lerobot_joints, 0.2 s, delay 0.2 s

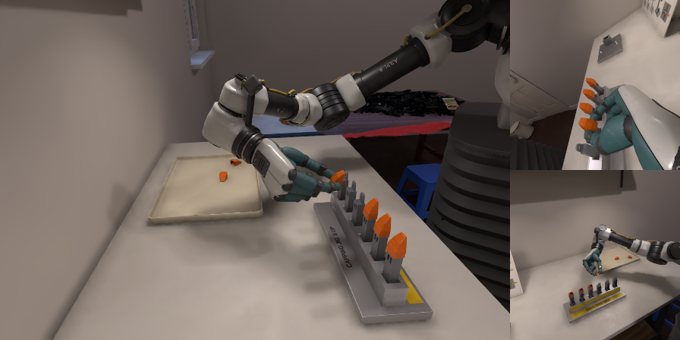R joints 30 49 83 117 -99 14, 439 -301 125, -55 77 -33, 84 52 -18, 6, tips 15 31 124, 16 61 125, 7 45 62, -10 43 56, -22 42 51. Torso joints 268. Base. Camera 867 -147 366, -73 -53 -44, -57 82 -4
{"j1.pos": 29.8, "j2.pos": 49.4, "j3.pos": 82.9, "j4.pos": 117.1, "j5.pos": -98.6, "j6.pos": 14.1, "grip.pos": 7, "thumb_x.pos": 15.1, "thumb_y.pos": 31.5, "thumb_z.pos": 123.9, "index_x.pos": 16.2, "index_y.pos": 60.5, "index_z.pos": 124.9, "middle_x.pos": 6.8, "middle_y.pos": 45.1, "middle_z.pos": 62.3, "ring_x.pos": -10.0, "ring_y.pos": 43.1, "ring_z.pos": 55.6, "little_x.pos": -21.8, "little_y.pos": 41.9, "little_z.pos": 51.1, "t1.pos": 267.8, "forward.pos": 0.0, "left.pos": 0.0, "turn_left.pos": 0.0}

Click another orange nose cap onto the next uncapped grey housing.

{"j1.pos": 28.5, "j2.pos": 43.8, "j3.pos": 79.3, "j4.pos": 126.7, "j5.pos": -100.1, "j6.pos": 8.4, "grip.pos": 0, "thumb_x.pos": 19.3, "thumb_y.pos": 63.2, "thumb_z.pos": 109.8, "index_x.pos": 21.5, "index_y.pos": 31.2, "index_z.pos": 110.3, "middle_x.pos": 6.8, "middle_y.pos": 45.2, "middle_z.pos": 62.2, "ring_x.pos": -10.1, "ring_y.pos": 43.4, "ring_z.pos": 55.4, "little_x.pos": -21.2, "little_y.pos": 41.2, "little_z.pos": 51.3, "t1.pos": 267.8, "forward.pos": 0.0, "left.pos": 0.0, "turn_left.pos": 0.0}
